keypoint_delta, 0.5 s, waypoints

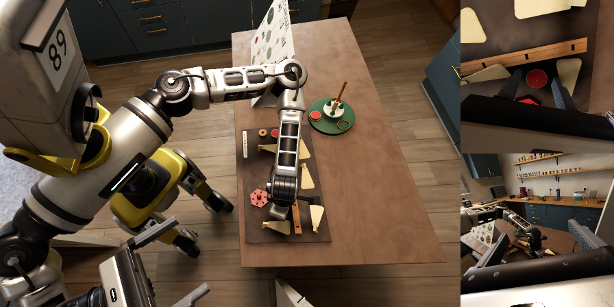R -127 381 13, 84 7 54, 55 -14 -83, 110. L 68 760 167, 4 100 -2, -40 0 -91, 57. Base. Camera 793, -12 89 44, 99 14 0

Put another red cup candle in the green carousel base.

R500500500 L500505500510500522490500478 B500500500
